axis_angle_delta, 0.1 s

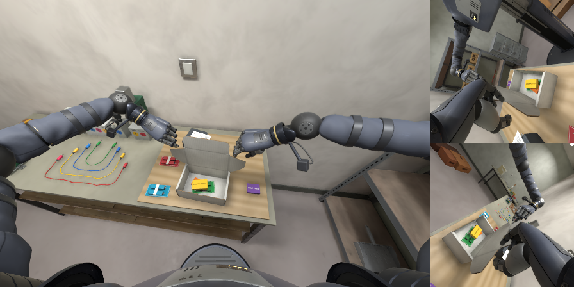R 442 -98 261, 26 21 -94, -8 98 20, 19, tips 15 23 124, 15 70 126, 6 43 74, -10 40 66, -22 39 60. L 518 174 244, 25 -41 -87, 69 71 -13, 19, tips 15 -23 124, 15 -71 125, 6 -43 75, -10 -40 66, -21 -39 59. Base. Head 0 49. Camera 128 0 684, 66 0 -75, 0 -100 0

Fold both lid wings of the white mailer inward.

right position: 1.2 -0.2 -0.6; rotation: -0.05 -0.68 0.73 9.6; thumb: 0.0 0.1 -0.1; index: 0.0 0.0 0.0; middle: 0.0 0.1 0.0; little: 0.0 0.1 0.0
left position: 0.0 0.0 0.0; gripper: 1.9; thumb: 0.0 0.0 0.0; index: 0.0 0.1 0.0; middle: 0.0 0.0 0.0; little: 0.0 0.0 0.0
head: 0.2 -0.1
